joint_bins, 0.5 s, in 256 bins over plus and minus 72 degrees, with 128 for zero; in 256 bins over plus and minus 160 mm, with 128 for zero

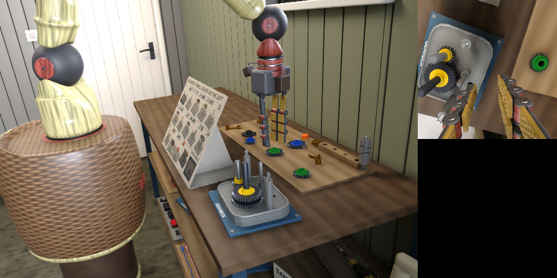R joints 12 15 34 89 -1 42 43, 587 -118 177, -1 -1 -100, 81 58 -1, 32. Torso joints 252. Base. Camera 428 -911 494, -1 93 -36, 99 -3 -10

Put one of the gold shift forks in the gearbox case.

114 150 122 106 128 134 142 65 128 128 128 128
